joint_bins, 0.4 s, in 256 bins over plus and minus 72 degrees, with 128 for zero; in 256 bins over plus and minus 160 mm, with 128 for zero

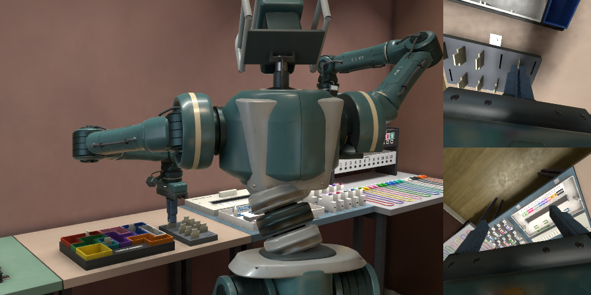R joints -19 132 30 112 -52 80 -143, 385 -288 317, 0 0 -100, 0 100 0, 110. L joints 76 48 -93 106 77 -80 -8, 432 204 48, 0 0 -100, 92 38 0, 2. Torso joints 312. Base. Camera -1175 444 516, 96 -24 -15, -24 -97 0

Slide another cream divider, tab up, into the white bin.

128 128 128 128 128 128 128 255 129 128 129 129 129 126 128 1 128 128 128 128
